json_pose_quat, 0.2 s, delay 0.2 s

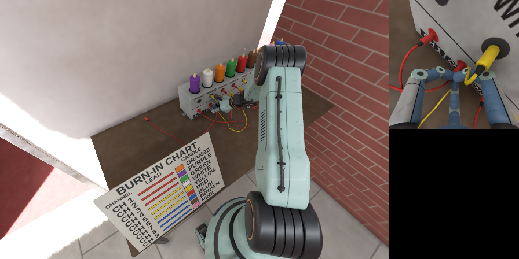R 580 -241 51, 65 32 -69, 44 -90 0, 0, tips 0 -9 134, 4 3 131, -8 6 135. Base. Head -28 54. Camera 35 176 749, 52 -28 -81, -47 -88 0
{"arm": {"position": [0.580, -0.241, 0.051], "rotation": [0.091, -0.896, -0.205, -0.383], "gripper": 0.000, "thumb": [0.000, -0.009, 0.134], "index": [0.004, 0.003, 0.131], "middle": [-0.008, 0.006, 0.135]}, "base": [0.000, 0.000, 0.000], "head": [-0.487, 0.940]}

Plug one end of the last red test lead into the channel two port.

{"arm": {"position": [0.572, -0.244, 0.054], "gripper": 0.024, "thumb": [0.000, -0.021, 0.132], "index": [0.018, 0.010, 0.133], "middle": [-0.017, 0.010, 0.132]}}
